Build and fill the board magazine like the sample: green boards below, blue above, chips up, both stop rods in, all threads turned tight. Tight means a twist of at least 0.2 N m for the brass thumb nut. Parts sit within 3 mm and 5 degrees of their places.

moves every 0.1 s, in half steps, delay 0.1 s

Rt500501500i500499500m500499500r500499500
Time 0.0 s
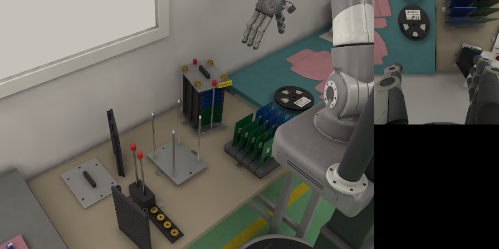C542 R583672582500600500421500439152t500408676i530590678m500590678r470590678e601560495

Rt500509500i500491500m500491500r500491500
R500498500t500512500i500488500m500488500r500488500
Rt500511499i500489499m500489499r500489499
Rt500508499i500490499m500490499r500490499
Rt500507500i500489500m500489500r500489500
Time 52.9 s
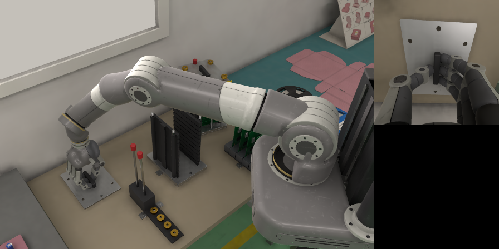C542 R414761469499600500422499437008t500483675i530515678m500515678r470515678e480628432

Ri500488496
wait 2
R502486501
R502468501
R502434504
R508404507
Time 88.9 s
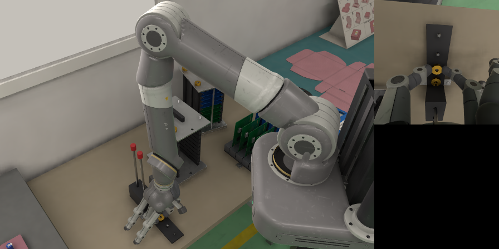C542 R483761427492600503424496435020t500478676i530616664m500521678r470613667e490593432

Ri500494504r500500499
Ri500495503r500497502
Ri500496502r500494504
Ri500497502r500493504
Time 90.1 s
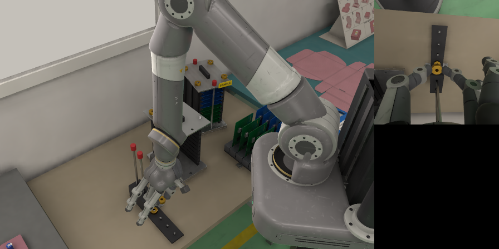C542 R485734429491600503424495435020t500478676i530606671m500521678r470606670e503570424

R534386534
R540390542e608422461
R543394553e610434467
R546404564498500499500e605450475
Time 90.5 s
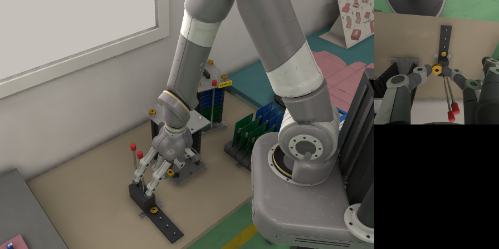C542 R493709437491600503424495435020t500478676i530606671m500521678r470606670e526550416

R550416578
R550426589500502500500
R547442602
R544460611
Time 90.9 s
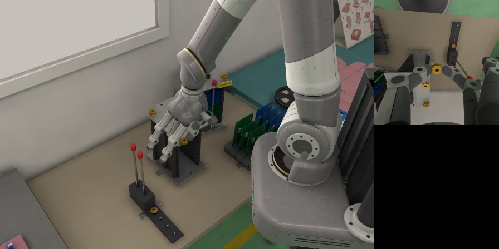C542 R503691454490599502424494435020t500478676i530606671m500521678r470606670e548541412

R540478618
R537498623
R533518614500500500500
R528536602500500500500
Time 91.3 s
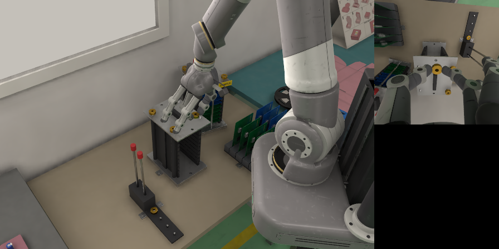C542 R512688480490600502424494435020t500478676i530606671m500521678r470606670e549543420

R521544575
R510540538
R503528511
R500512500
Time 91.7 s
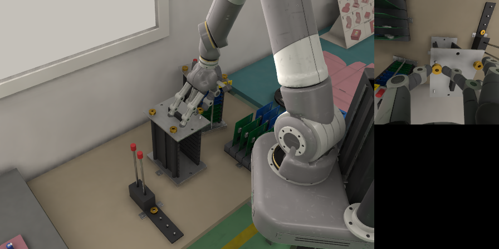C542 R516696493491600501424493435020t500478676i530606671m500521678r470606670e543549434

hold
hold
R501500498
hold
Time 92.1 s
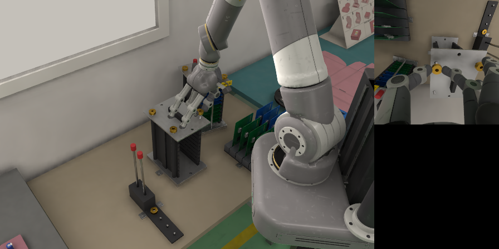C542 R516697493491600502424494435020t500478676i530606671m500521678r470606670e542550435

R503504499
R503506499
R501506498
R500504500
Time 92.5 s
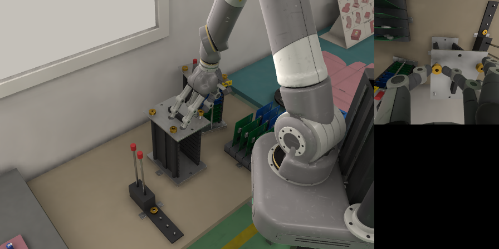C542 R516698493490600502424494435020t500478676i530606671m500521678r470606670e542550436

R500504500
R500504500
R500504500
R500504500
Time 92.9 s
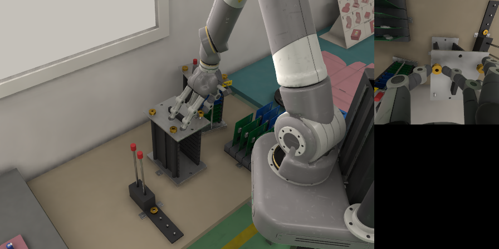C542 R516699493490600502424494435020t500478676i530606671m500521678r470606670e542550437

hold
hold
hold
R500502500
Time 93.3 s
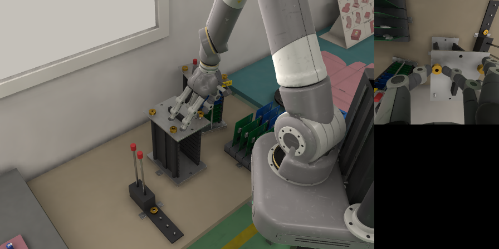C542 R516700493490600502424494435020t500478676i530606671m500521678r470606670e542551437

hold
R500504500
Rt500503499m500496499r500499501
Rt500501500m500499500r500500501
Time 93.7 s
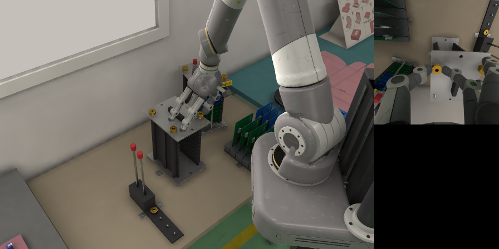C542 R516700493491600502424494435020t500478676i530606671m500522678r470606670e541551437

R500500500t500499500m500501500r500500499
Rt500498500m500502500r500500499
Rt500496500m500503500r500500499
Rt500495500m500504500r500501500
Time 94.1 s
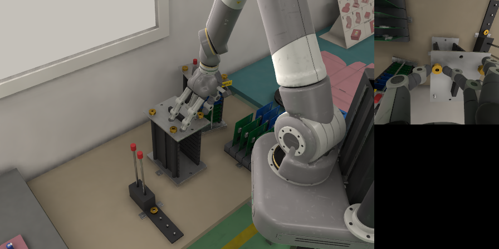C542 R516701493491600502424494435024t500476676i530606671m500524678r470605670e541551438

Rt500494500i500509494r500508495
Ri500514490r500514491
Ri500515489r500514490
Ri500510492
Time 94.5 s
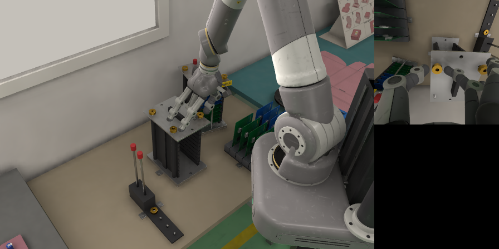C542 R516700493490600502424494435033t500471676i530615664m500527678r470616664e541551438

Ri500506495r500506495
Rr500504497
Ri500502498
Rr500501499
Ri500501499
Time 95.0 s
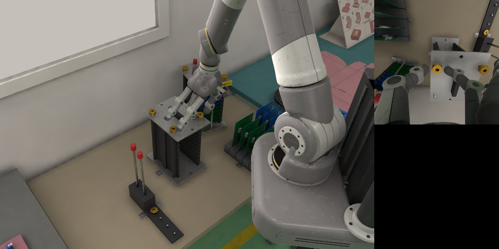C542 R516700493490600502424494435034t500470676i530624658m500527678r470625657e541551438

R500498500
R500486500
R501468498
R500438496
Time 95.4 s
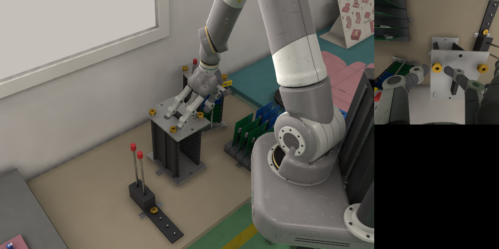C542 R516698493490600502424494435034t500470676i530624657m500527678r470624657e542550437

R499410490
R495396474
R490394455
R485406431
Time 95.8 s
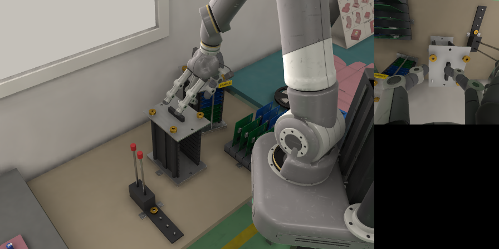C542 R515679489490599502424494435034t500470676i530624657m500527678r470624657e550543424

R477424412
R469448398
R462470390
R455500390
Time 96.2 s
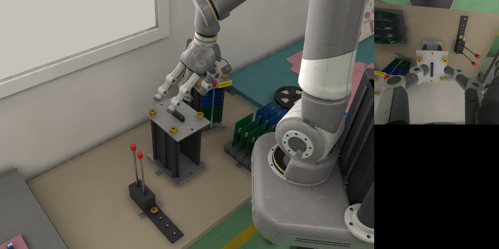C542 R510664469490599503424494435034t500470676i530624657m500527678r470624657e565538406

R449526396
R446554410
R445576424
R449592440
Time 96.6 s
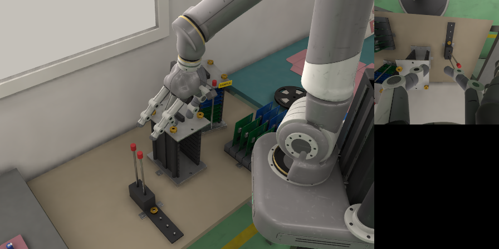C542 R499672448491600503424495435034t500470676i530624657m500527678r470624657e567538402

R451600453
R456608465502500504500
R459612471506500506500
R465616477509500508500
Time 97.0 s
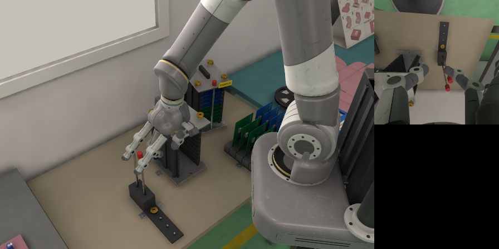C542 R488694438491600504424496435034t500470676i530624657m500527678r470624657e546541410

R469616482511500509500
R473616487509500508500
R476616490
R479618497
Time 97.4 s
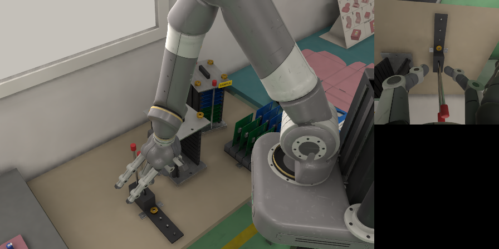C542 R481720434487599510424497435034t500470676i530624657m500527678r470624657e518554413

R484620500
R488612500
R494598499e436592530
R497574501501500503500
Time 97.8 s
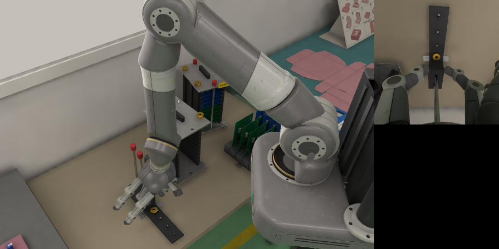C542 R478745433487599510424497435034t500470676i530624657m500527678r470624657e496576418

R501548503
R502524501
hold
hold
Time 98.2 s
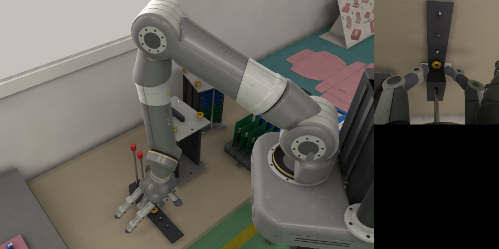C542 R478754433486598511424496435034t500470676i530624657m500527678r470624657e489587421

hold
R497508501
R496516502
R495522504
R495526504
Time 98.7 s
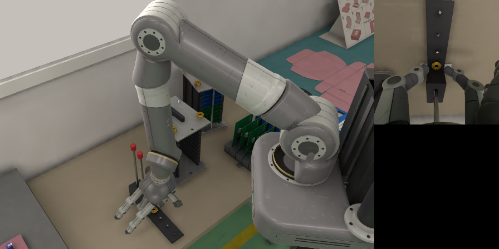C542 R477756434486598511424496435034t500470676i530624657m500527678r470624657e489589422

R499524502
R497516501t500505500m500496500
R499508502t500506500m500495500
Rm500495500
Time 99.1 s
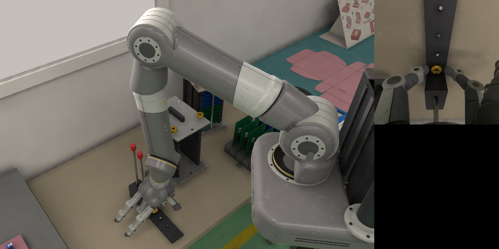C542 R477761434486598511424496435032t500471676i530624657m500527678r470624657e486594423

R500500500500498500500t500506500m500499500
Rt500502499m500496498
Rt500503498i500495504m500492497r500495505
Ri500493506r500493506
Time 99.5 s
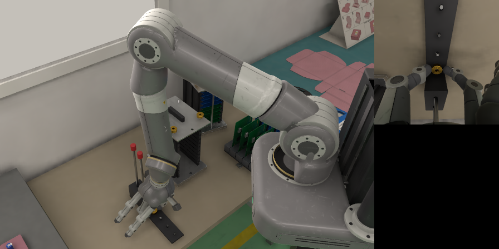C542 R477761434486598511424496435026t500476676i530624657m500526679r470624657e486594423

Ri500492506r500493506
Ri500493506m500493498r500493506
Ri500493505r500492506
Ri500493505r500494504
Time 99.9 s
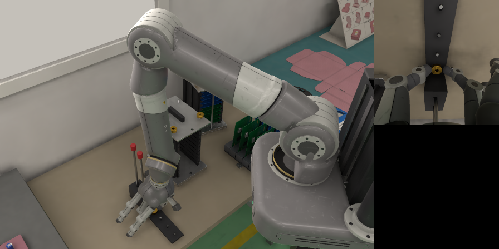C542 R476761434486598510424496435026t500476675i530616663m500525678r470617663e486594423

Ri500492505r500498502
R502498501i500493504r500497501
hold
hold
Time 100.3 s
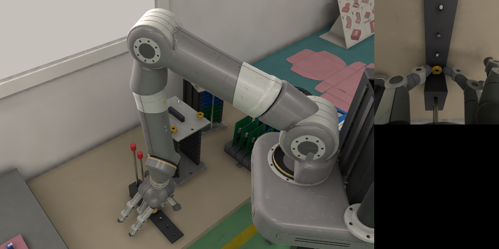C542 R477761434485598510424496435026t500476675i530608669m500525678r470611668e486594423

Rr500496502
hold
hold
hold
R500482500
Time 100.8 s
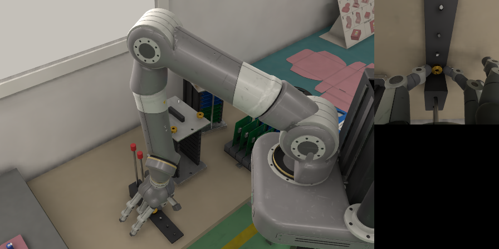C542 R477761434486598510424496435026t500476675i530605670m500525678r470606670e486594423

R500462500
R501434498t500502500
R500410500m500498500
R502392501t500500502i500519486m500500502r500519486
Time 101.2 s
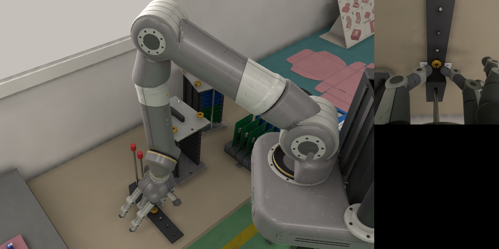C542 R477752434485598511424496435017t500478674i530605670m500519676r470605670e490586421

R504382500t500499501i500518487m500501501r500519487
R506376501t500502499i500509494m500497499r500509494
R506382501t500501500i500506496m500499500r500505496
R504430500t500503499i500499501m500495499r500498502
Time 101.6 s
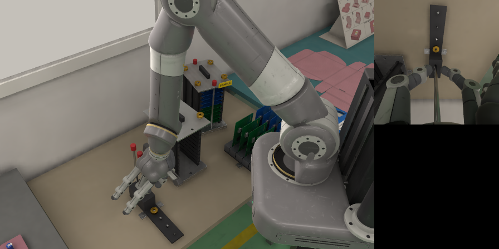C542 R477727435485598511424496435017t500478675i530621659m500518677r470622659e508563415

R500480500i500493505r500494505
R496502502t500499501i500501499m500501501r500502498
Rt500499501m500504501
Ri500512490
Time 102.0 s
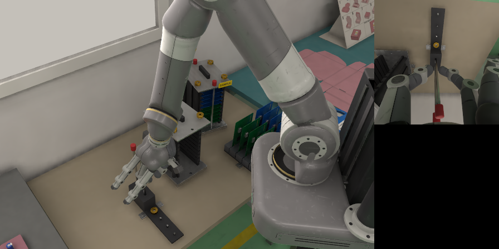C542 R478718435486598510424496435011t500480675i530615665m500515677r470619662e515556413

Rt500497501i500505496m500505501
R500488500t500491500i500502498m500510500
R500470500
R502440501i500502498m500506500
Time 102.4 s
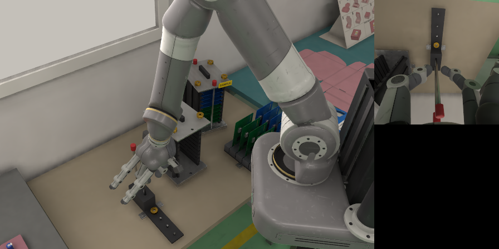C542 R478717435486598511424496435022t500476676i530624658m500522678r470624657e516555412

R502412504
R504392505t500499500
R507382504
R513384501
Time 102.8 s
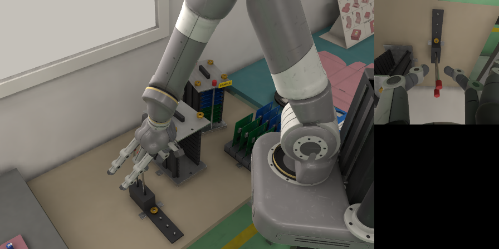C542 R478699435485598511424496435033t500470676i530623659m500527678r470624657e533545407

R518390497
R520422489
R520460482
R513512478
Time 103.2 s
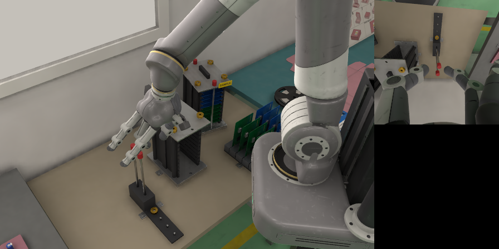C542 R482676434485598511424495435033t500470676i530623659m500527678r470625657e557538402

R504558477
R495594485
R490614494
R486620504
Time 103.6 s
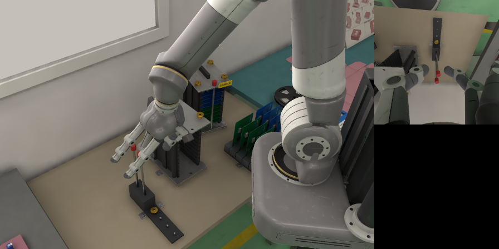C542 R484687430486598511424496435033t500470676i530623659m500527678r470625657e549540403

R486618508
R485618510
R487618511
R488618512
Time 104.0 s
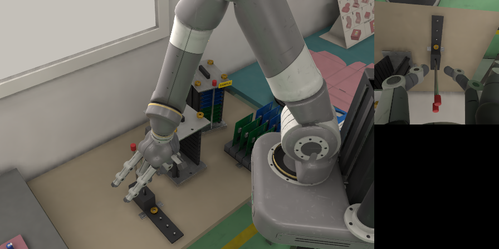C542 R481713431487599510424497435033t500470676i530623659m500527678r470625657e520552409

R489616510
R492612509
R494606506
R495588504
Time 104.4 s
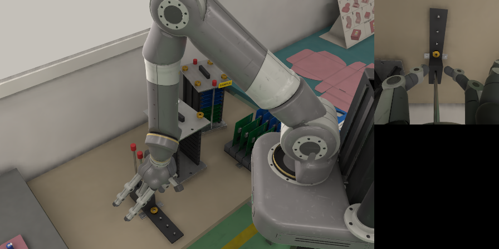C542 R478739433487599510424497435033t500470676i530623659m500527678r470625657e498573416

R498560503
R501532503
R502512501
hold
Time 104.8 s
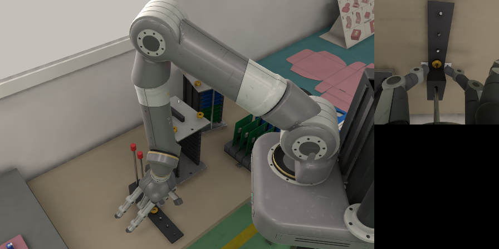C542 R478754434486598510424496435033t500470676i530623659m500527678r470625657e489587418

hold
R498506499
R497514501
R495522501
